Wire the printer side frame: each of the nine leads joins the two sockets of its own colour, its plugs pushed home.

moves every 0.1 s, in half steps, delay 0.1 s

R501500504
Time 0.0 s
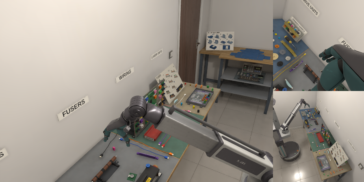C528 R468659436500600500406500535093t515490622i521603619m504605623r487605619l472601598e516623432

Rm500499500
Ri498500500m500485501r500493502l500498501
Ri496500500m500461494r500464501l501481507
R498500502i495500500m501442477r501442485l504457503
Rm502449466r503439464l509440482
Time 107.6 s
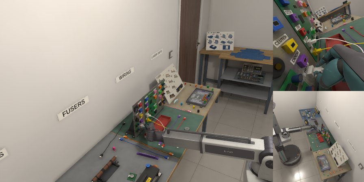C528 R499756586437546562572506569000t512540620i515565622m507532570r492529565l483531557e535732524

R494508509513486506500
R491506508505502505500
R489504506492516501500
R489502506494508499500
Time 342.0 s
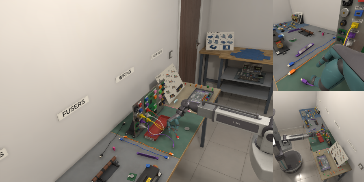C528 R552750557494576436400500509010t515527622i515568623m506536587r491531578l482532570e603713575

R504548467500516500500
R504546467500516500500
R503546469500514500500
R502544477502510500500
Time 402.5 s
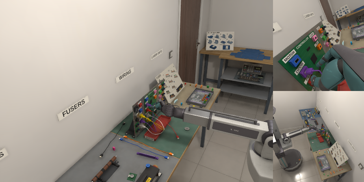C528 R520719604421542545549500587009t515527622i515567623m506537587r491532579l482533570e570704547

Rt500505500i500497500
Rt500504500i500501500
Rt500504500
Rt500504500i500498500
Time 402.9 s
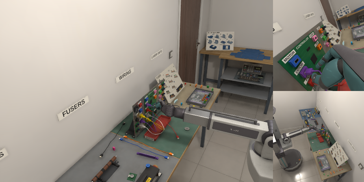C528 R520720604421542545549500587002t515533622i516563622m506537587r491532579l482533570e570704547

Rt500504500i501496499
Rt500504500i501495499
Rt500504500
Rt500504500i499504501
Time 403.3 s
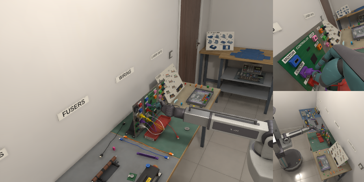C528 R520720604421542545549500587000t515538622i517559622m506537587r491532579l482533570e570704547

Rt500504500
Rt499504500i499503501
Rt499505500i500497500
Rt500505499i501496499
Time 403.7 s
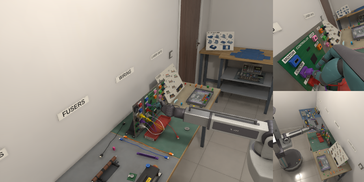C528 R520720604421542545549500587000t515541623i516562622m506537587r491532579l482533570e570704547

Rt500506499i501495499
R498500502t500506499
R495500505i499504501
R489502506t499506499i499504501
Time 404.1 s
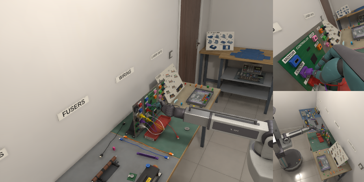C528 R520719604421542545549500587000t515542623i517558621m506538587r491532579l482533570e570704547

R487502508i499500500
R487502508498500500500i501496499
R487504504494502503500t500506498
R486504501491504504500i500497499
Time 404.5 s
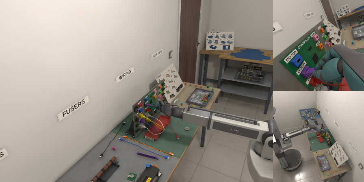C528 R518719604421542545550502587000t514543623i517558621m506539588r491532579l482533570e568703548

R484504503492502503500i499505501
R487504506496500503500
R489504508
Ri500499500
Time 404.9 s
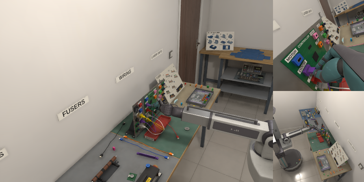C528 R517720604421542544551506586000t514543623i516562622m506539587r491532579l482533570e566702548

Ri501496499
Rt501501499
hold
R491502508498496500500t501501499i499504501
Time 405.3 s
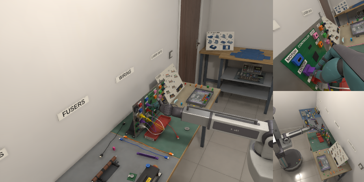C528 R516720604421542544551506586000t514542623i516560622m506538587r491532579l482533570e566702549

R491500508498494500500t501501499
R489500506500504500500t501500500
R488502502500512500500t501502499
R491502504500506500500t503508497i501494499m501498498r500499498l501500499
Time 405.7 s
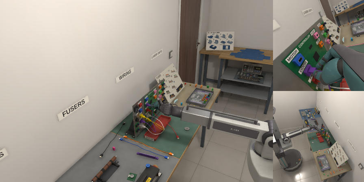C528 R516720604421542544551506586000t513542622i515564622m506538587r491532579l482533570e566702549

R491502506500496502500t502508497i501493499m501498497r500499496l501499497
R493502507m501498496l501499496
R493502507500498500500r500499496l501499496
Rt502508498m500498496r500499496
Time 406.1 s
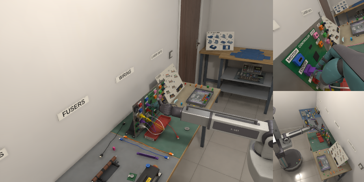C528 R516720604421542544551506586000t514543621i516562622m506537585r492531575l483531566e566702549

Rr500499496
hold
R491502508498496500500
R492502510498492500500
R489502508498502502500
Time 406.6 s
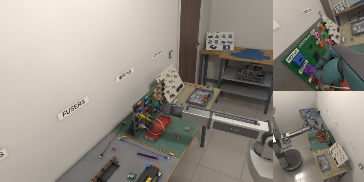C528 R516720604419543541548507587000t513543622i516562622m506537583r492530572l483531564e567702550

R487502504498512502500
R487502504498506500500
R489504508500494500500
hold
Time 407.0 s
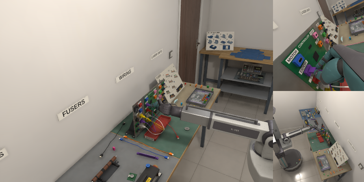C528 R516719604421542544552508585000t513544621i516563622m506537582r492530572l483531564e565701549

R489502508
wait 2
R494502503t503506498
R500500500t502497500i500499500m501499500r500500501l500500502
Rt502487501i500504501m501499501r500501503
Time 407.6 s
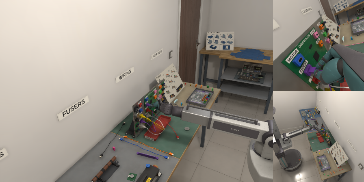C528 R516720604420542542550508586000t513544621i516563622m506537582r492530572l483531564e566702549

R500498500t500483501i499506501m500500502l500500502
R509490494t500483500i499507500m500500502r500501503l500501502
R521486484500500498500t500492500i499504500m500500504r499501503l500501502
R536498463497500494500t500498500i500501500m500500502l500501502
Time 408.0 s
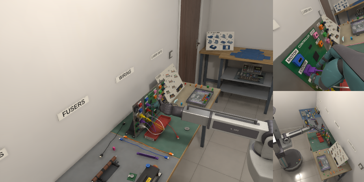C528 R517718603420542542550508586010t515527622i515568623m506536584r492531576l482531567e569700547

R545516443496502491500m500500502l500501504
R552530428496502489500
R555536423494500487500
R557538421493500485500
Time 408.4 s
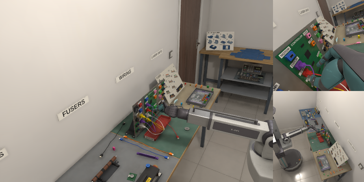C528 R528722590423549542551507586011t515526622i515569623m506536587r491532579l482532570e579702535

R555538421493502483500
R546536431495502485500
R538530442496500489500
R525520461497500492500
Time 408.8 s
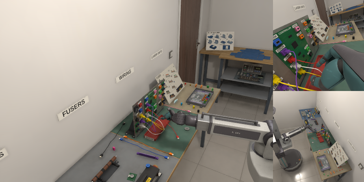C528 R539730574429558540552504585011t515526622i515569623m506536587r491532579l482532570e587705522

R516514477497500494500
R506508491
hold
R498500502
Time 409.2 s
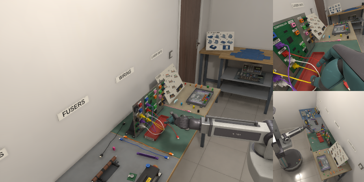C528 R543733569431561539552504585011t515526622i515569623m506536587r491532579l482532570e589706519

hold
B501501500
B506507500
B515517500
B524528500
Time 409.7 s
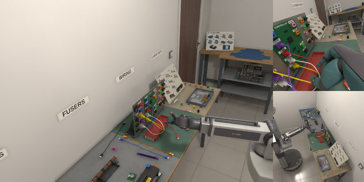C528 R541732568431561539552505585011t515526622i515569623m506536587r491532579l482532570e585705517

B531536500
B535540500
B535540500
B531535500
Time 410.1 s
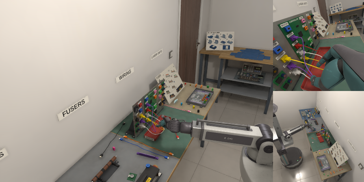C528 R522733558431561539552504585011t515526622i515569623m506536587r491532579l482532570e565705507

B524527500
B514516500
hold
hold
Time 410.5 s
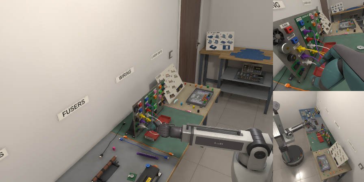C528 R510733551431561539552504585011t515526622i515569623m506536587r491532579l482532570e557705502

hold
hold
hold
hold
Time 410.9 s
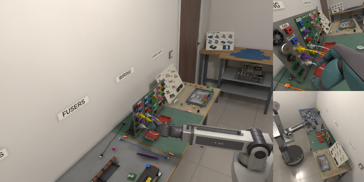C528 R510732551431561539552504585011t515526622i515569623m506536587r491532579l482532570e557705502

hold
R487506504500500498500
R471514507499500496500
R453522510497500494500
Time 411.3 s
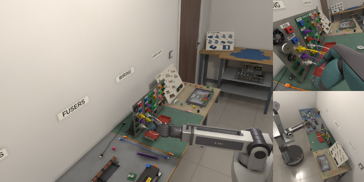C528 R508733552432561539552504585011t515526622i515569623m506536587r491532579l482532570e553706503

R442528515497500492500
R430534517496500491500
R422538518496500489500
R420538518494500489500
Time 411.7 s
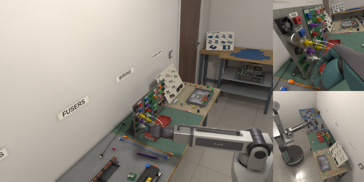C528 R495740555436566538553502585011t515526622i515569623m506536587r491532579l482532570e537710506

R420536518494500489500
R420538518496500491500
R422538518496500491500
R431532514496500491500
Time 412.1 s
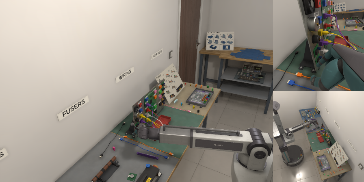C528 R478749558442573536553501585011t515526622i515569623m506536587r491532579l482532570e517715511

R445526512497500492500
R463518509497498496500
R477510506500498498500
R491504504500500498500
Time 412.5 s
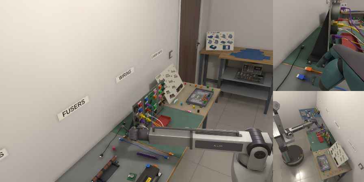C528 R468754560445576534553500585011t515526622i515569623m506536587r491532579l482532570e508717513

hold
hold
hold
hold
R489508508t500503500i500498500
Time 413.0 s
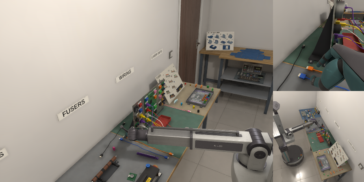C528 R467754561446577534553500585011t515526622i515569623m506536587r491532579l482532570e506717514

R479520516t500504499
R468530524t501510498i501492499m500499497r501499496l500500499
R460534527t500501500i500498500m500501500r500500499l500500501
R460538527500502500500m500500501
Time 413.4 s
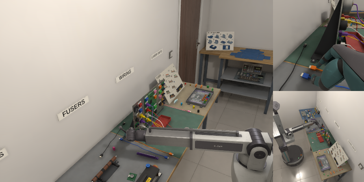C528 R463758563446577534553500585005t515531621i515566623m506536586r491532578l482532570e502721516

R466540524
R479532516
R493524507i500501500
R500512502
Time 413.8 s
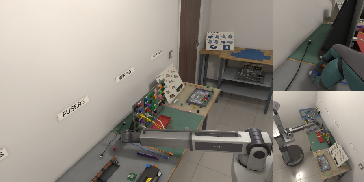C528 R455767568446577535554500584006t515530622i515565623m506536587r491532579l482532570e494729521

hold
hold
hold
R500506502
R500512500500498500500
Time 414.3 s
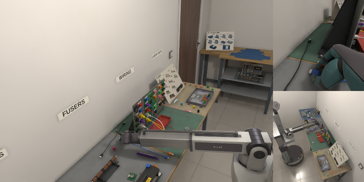C528 R455768568446577535554500584006t515530622i515566623m506536587r491532579l482532570e494729521

R500514500
R500514502
R500512502
R500510502
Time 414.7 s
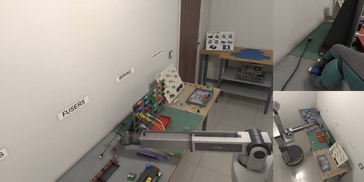C528 R455770568446576535553500585006t515530622i515566623m506536587r491532579l482532570e494732521

R498510502
hold
Rt497499500
hold
Rt496498501
R499508506
R497510507t497499501i500498500
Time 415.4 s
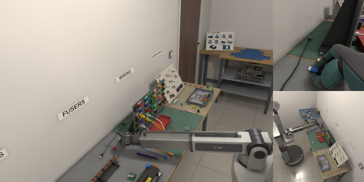C528 R455771568445576534553500585006t517530622i515566623m506536587r491532579l482532570e495732521

R497510507t498504500i501495499
hold
hold
Rt498505500i499502501
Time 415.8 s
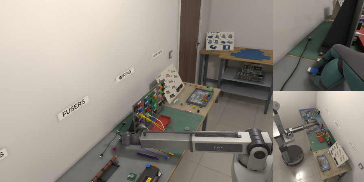C528 R455770568445576534553500585003t517531622i516561622m506536587r491532579l482532570e495732521

Ri499504501
Rt498505500i499502501
Rt497505500i500498500
Rt497505500i500496499
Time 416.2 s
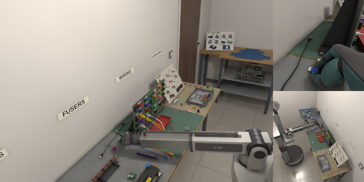C528 R455771568445576534553500585000t518535622i515564622m506536587r491532579l482532570e495732521

Rt497500500i500499500
Rt498506497i501493499m500500498r500499498l501500499
Rt498512495i502487497m500498496r500499496l501499497
Rt499517493i503483495m500498496l502499496
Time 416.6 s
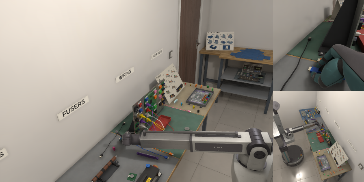C528 R455771568445576534553500585000t518535622i516562622m506536585r491531577l482532569e495732521

Rt499516494m500498496r500499496l502499496
R499506504t499517494m500498496r500499496l502500496
R501492504m500498496r500499496l501499496
R503476504m500499496r500499496l501499496
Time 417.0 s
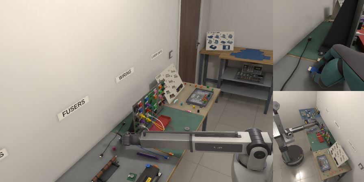C528 R455770568445576534553500585000t517536622i516561622m506533581r491530573l484531563e495731521

R515452493500502500500t500514495i502487497m501499496r500499496l501499496
R527436483t500509497i501492498m501499496r500499496
R544428474500502500500t500507498i500493499m500499496r500499496l500501498
R557426467500504500500m500500497r500499496
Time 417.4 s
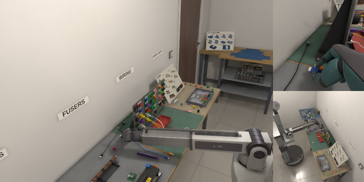C528 R461758565446576535554500584000t517536622i516563622m507532576r491529569l484530559e500720518

R563428464500504500500t501508497i501491498m500500497r500500496
R562426462500504500500t501510496i501490498r500500496l500501500
R564426462500504500500t502512495i502488497m500500497l500501499
R564426462500504500500t502513495i502487497r500500497
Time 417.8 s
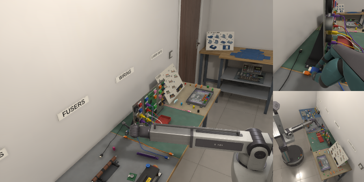C528 R475741557447576536556500583000t517536622i516562622m507532573r492529566l483531557e513706510

R564428462500504498500t501514494i502485496m500501498r500500497
R564426462500504498500t501516493i502483495
R563426464500504500500m500500499
R563426464500504500500
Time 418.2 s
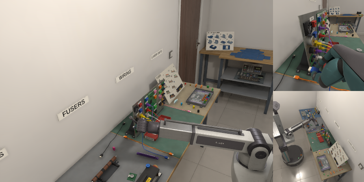C528 R488727549448577537558500581000t517536622i516562622m507533571r492529565l483531556e523696503

R562428462500504500500
R564428462500504500500
R565426464500504500500
R563426464500504498500
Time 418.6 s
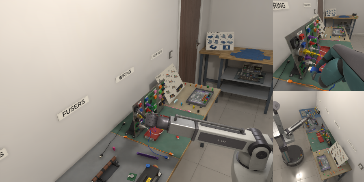C528 R503709539448576539561500580000t517537622i516562622m507532570r492529565l483531556e539680494

R563426464500504498500
R562426462500504500500
R562426462500504500500
R561426465500504500500
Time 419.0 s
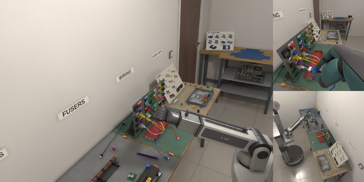C528 R518693531450577540563500578000t517537622i516562622m507532570r492529565l483531556e551667486

R553428468
R544428474500504500500
R526428485
R510430498
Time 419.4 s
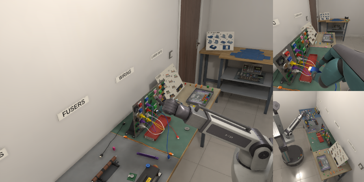C528 R528677525450576541564501577000t517537622i516562622m507532570r492529565l483531556e558654481

R502436510502504498500
R506444523502508498500
R515464548500518500500
R523486573500526502500t502516494
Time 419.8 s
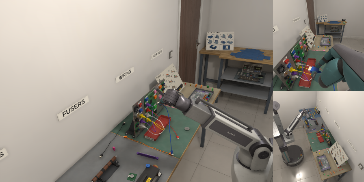C528 R529666528453577543567500574000t517537622i516562622m507532570r492529565l483531556e557645483

R526498579500528500500t502511496i502489497
R525504571500528500500t501509497i501491498r500500498
R519512558502522500500t501511496i502489497
R514522544502516500500t501513495i502487497
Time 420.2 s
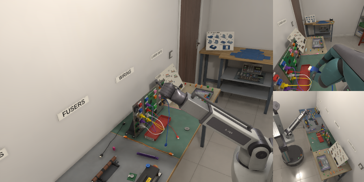C528 R536666545463577553582500558000t518536622i516562622m507532570r492529564l483531556e554644497

R509528525500510500500t500511496i501488497
R502530510t500506498i501493499
R499524504m500500501r500501499l501500502
R498514502t500507498m500500502
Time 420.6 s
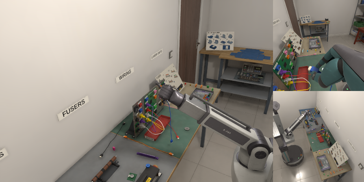C528 R537672548465576554584500554000t518536622i516562622m507532570r492529564l483531557e554649500

R498506502r500501500
hold
hold
hold
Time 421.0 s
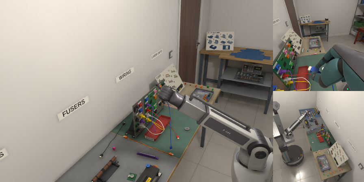C528 R537673548465576554584500554000t518535622i516562622m507532572r492529565l483531557e554650500

hold
hold
hold
hold
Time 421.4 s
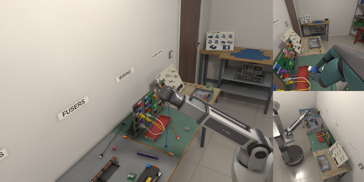C528 R537673548465576554584500554000t518535622i516562622m507532572r492529565l483531557e554650500

hold
R500502502
hold
R498500502
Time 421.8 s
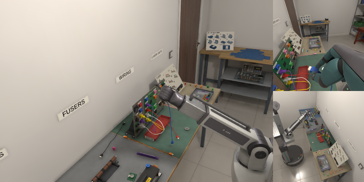C528 R537673548465576554584500554000t518535622i516562622m507532572r492529565l483531557e554650500

hold
hold
hold
hold
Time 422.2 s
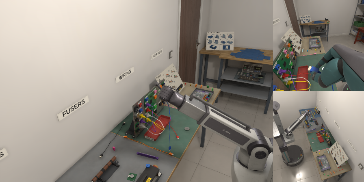C528 R537673548465576554584500554000t518535622i516562622m507532572r492529565l483531557e554650500

R497508507t500509497l501500502
R496516511i501492498l501500501
R496518513t501510496m500500499r500500498
R495518515l500499500
